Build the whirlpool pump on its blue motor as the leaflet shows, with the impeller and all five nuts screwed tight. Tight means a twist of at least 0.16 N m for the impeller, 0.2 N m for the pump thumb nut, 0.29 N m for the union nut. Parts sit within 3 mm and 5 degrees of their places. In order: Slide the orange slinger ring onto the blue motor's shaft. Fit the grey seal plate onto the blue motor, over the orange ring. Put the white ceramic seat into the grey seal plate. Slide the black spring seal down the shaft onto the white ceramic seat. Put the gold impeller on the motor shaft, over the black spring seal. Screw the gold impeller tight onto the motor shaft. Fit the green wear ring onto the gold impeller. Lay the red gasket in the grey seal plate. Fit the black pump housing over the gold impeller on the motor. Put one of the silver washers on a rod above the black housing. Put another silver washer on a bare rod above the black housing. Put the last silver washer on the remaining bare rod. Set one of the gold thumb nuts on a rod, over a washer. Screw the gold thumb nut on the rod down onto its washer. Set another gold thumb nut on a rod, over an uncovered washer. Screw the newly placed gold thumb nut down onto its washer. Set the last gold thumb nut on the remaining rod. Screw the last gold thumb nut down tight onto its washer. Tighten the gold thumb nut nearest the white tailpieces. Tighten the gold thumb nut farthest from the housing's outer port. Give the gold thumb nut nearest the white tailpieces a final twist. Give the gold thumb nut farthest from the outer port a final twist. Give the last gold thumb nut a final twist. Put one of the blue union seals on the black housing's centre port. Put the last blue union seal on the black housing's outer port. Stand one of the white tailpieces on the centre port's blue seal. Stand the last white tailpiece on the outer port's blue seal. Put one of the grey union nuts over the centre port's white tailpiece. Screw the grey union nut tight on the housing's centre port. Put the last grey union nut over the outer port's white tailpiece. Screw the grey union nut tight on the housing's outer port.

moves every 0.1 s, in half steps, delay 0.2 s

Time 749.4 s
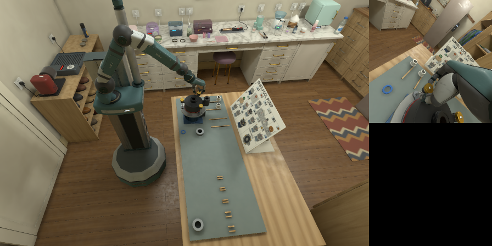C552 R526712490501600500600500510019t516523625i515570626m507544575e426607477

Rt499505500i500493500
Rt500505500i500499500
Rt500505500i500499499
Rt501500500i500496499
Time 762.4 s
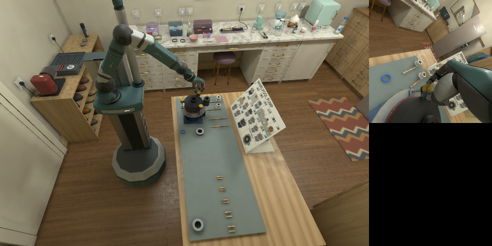C552 R526712490508598481593500537009t515530624i518563626m506543567e426607478

R499498499512518505500m500501498
R500498497515522505500
R500500497518526505500
R500498497520528504500
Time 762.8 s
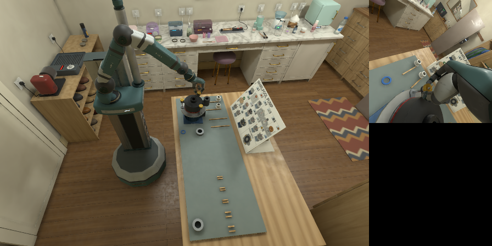C552 R526712490504599486596500530009t514530624i518564626m506544564e426607478

R499498496518526502500t506523492m500501499
R499498496517526501500
R499500496518526500500t506520493i501478491
R499500493518526500500t505522492i501476490
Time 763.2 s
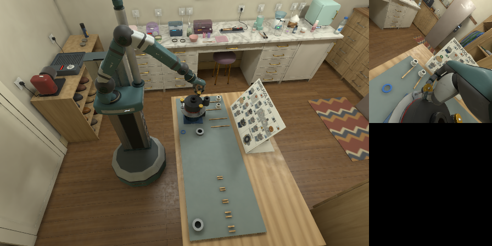C552 R526712490500600498599500513009t513530624i519563626m506544563e426607477

R498498491518526500500
R498498491516524499500
R496500490513518499500
R495498488510514499500t499518493i503478491
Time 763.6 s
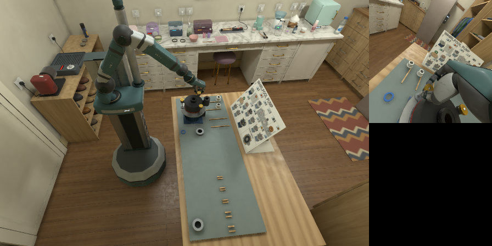C552 R526712491501599513600500491007t517532624i517562625m506545562e426607477

hold
hold
Rt498517494i502477491
hold
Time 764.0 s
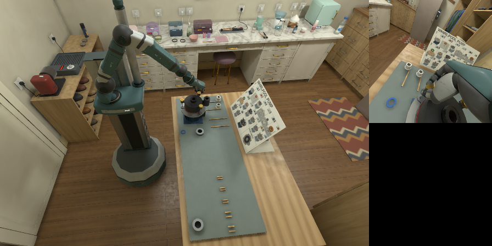C552 R526712491503598520598501481005t520534623i518562625m506545562e426607476

hold
R497498497
hold
R498500494500500500500
R498500494
Rt499511496i500486495
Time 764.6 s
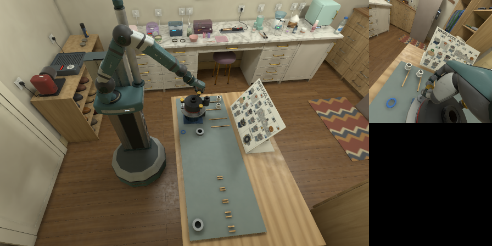C552 R526712491503598521598501481004t519534623i519560625m506545562e426607476

Rt500502499i500498499
Rt500498500i500502500
Rt500497500i501503500
Rt499492500i500507500m500499502
Rt497490501i499508500m500499506
Rt496493501i497508500
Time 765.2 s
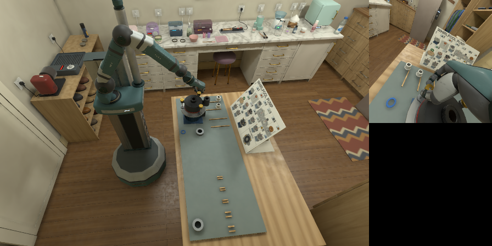C552 R526712491503598521598501481008t520531623i519564626m506545562e426607476

R499498501i497503500m500500506
Rm500500506
R500500500i499499500
Rm500500502
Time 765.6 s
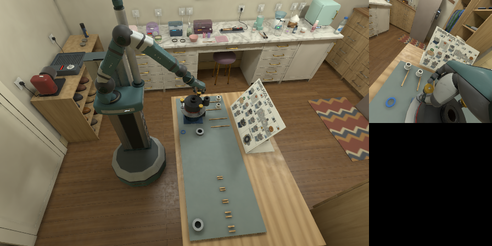C552 R526712491503598521598501481021t516522624i516572626m506544569e426607476

Rm500500502
hold
R499498499497498500500
R499498496493492501500
R500498494489486502500
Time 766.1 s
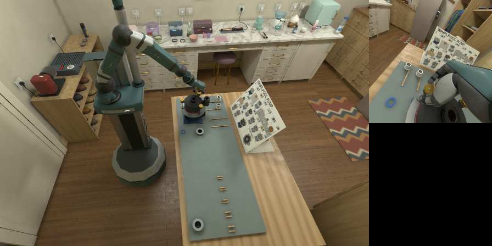C552 R526712491503598520598501481021t515522624i516572626m506544574e426607476

R501500499483478502500
R501500501482472500500
R501500504479472500500
R501498504480472499500
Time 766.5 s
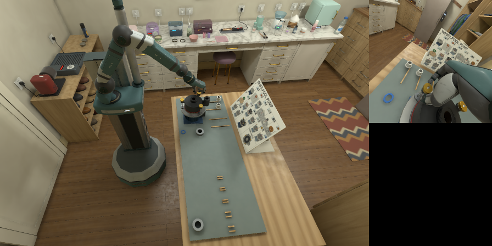C552 R526711490500599512600501492021t515522624i516572626m506544574e426607476

R500498503480472499500
R498500504482474498500
R498500504487480498500
R500500503492488500500
